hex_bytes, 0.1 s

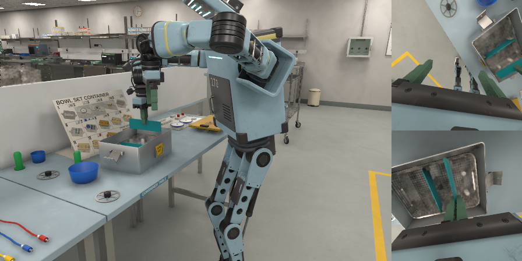R -237 345 1313, 1 100 3, 36 -3 93, 3. L -158 206 1038, 0 100 0, -29 0 96, 110. Base. Camera 510, 0 28 96, 100 -1 0

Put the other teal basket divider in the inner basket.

8037E28A6766808803FFF800800800800800800000800800800
